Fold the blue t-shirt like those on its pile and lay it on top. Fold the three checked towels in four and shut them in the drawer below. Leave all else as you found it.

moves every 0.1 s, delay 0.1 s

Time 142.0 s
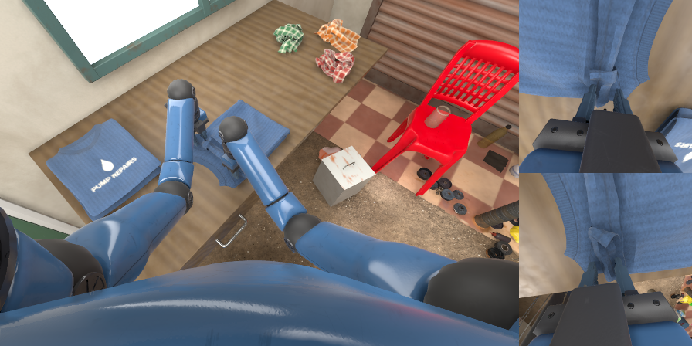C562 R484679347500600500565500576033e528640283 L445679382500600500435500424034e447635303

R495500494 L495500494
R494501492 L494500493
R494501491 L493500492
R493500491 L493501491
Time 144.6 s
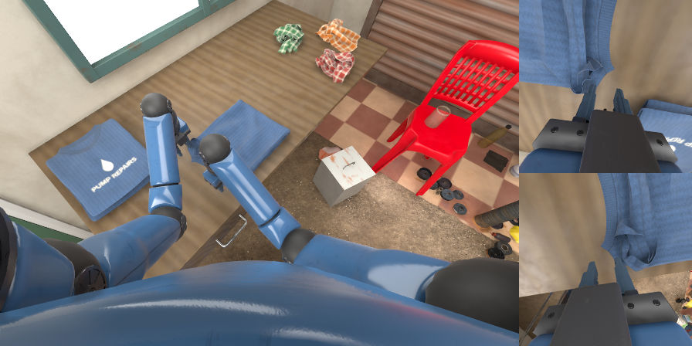C562 R472673333495599510565496576033e527643273 L432673369502599510436510424034e442644289

R506484509506500503500 L507485509507500498500
R511487513504500502500 L512488514504500499503
R517490520503500501500 L518490520503500499500
R522493524503500501500 L522492524503500499500
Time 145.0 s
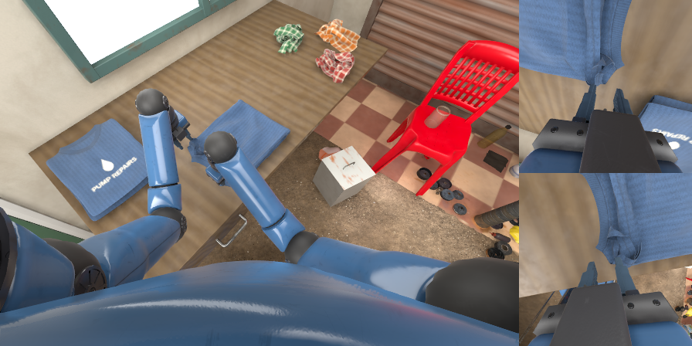C562 R476666338491598518565492575036e530644274 L437666374505598520436518425034e443642291

R522494524503500501500 L522494524503500500500
R519496520502500501500 L519495520503500500500
R510497512 L511497511
hold
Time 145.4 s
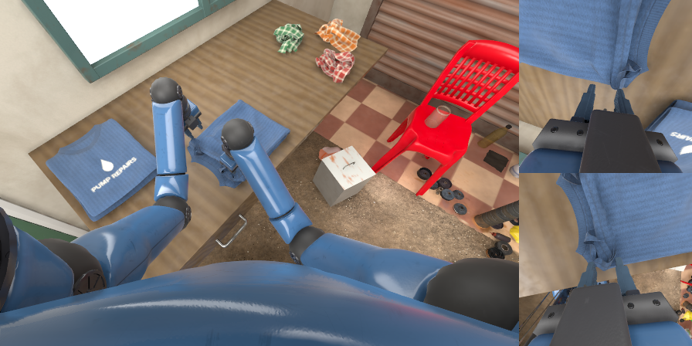C562 R484664347489597521565491575036e532643277 L445664383505597524436521426037e446640296

hold
R500500499
L500500500
hold
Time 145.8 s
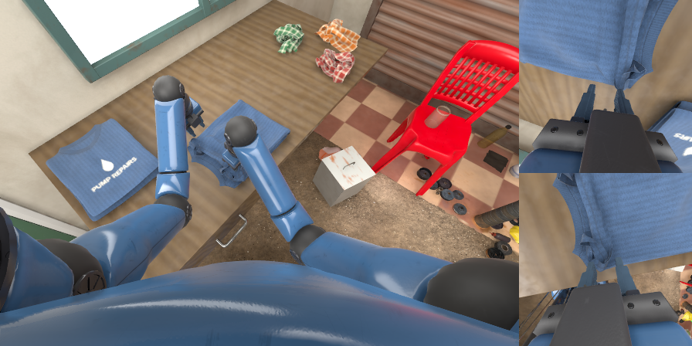C562 R485664347489597521565491575036e532643277 L445664383505597524436522426037e446640296

hold
hold
R500500500
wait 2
R506501507499500498505 L505501504498500500504
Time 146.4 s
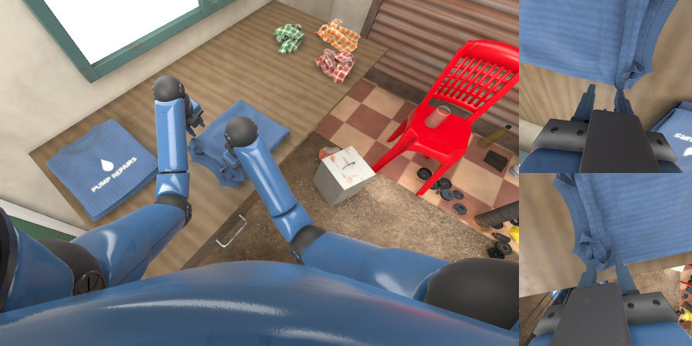C562 R485664347489597521565491575036e532643277 L445664383505597524436522426037e446640296

R511502515497500497510 L510503508496500500509
R513504519496500496500 L513504511495500500500
R515505520495501495516 L514505512495500500513
R514506519494501494500 L514505511494501500500
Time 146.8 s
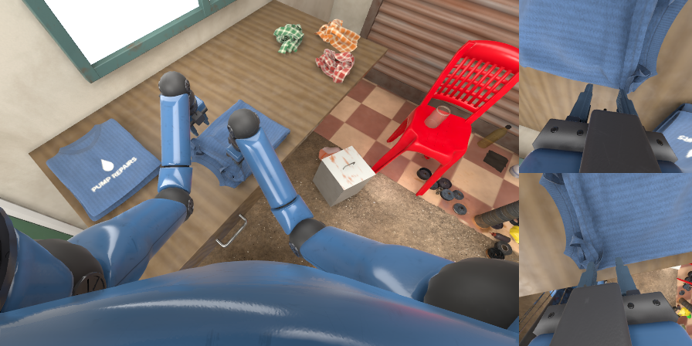C562 R489666354494598517565491576050e531640283 L450666387505598518436517425052e448635302

R513506518494500493506 L512506509494501500506
R510508513495500494500 L509508506494500500500
R508509508495500495500 L506510504494500500500
R505513503496500498500 L504512502495500501500
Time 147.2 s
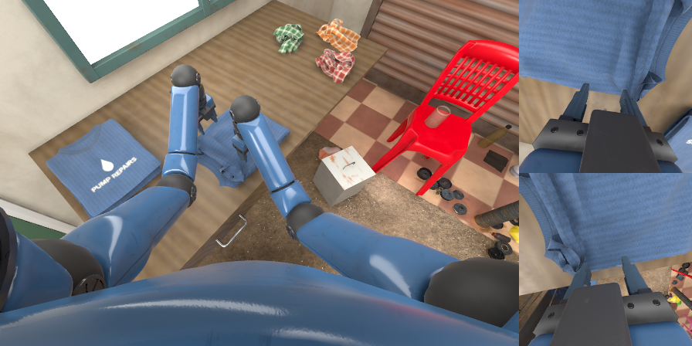C562 R495669360503600508565492576058e530636290 L455669390505600508435510424058e450630309

R502516501497500501500 L502515501496500502500
R501518500497500503500 L501518500497500503500
R500517500497500503500 L500517500497500503500
R499512499497500502500 L500512499498500502500
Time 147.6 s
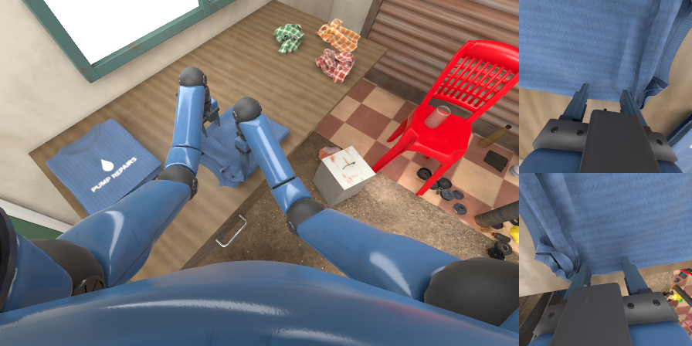C562 R496676361502600502565497576058e531636291 L455676391502600502435503424058e451628311

R497507497 L499507498499500502500
R494503494500500501500 L496504495
R491501489 L494501493500500500500
R489500486 L491500490
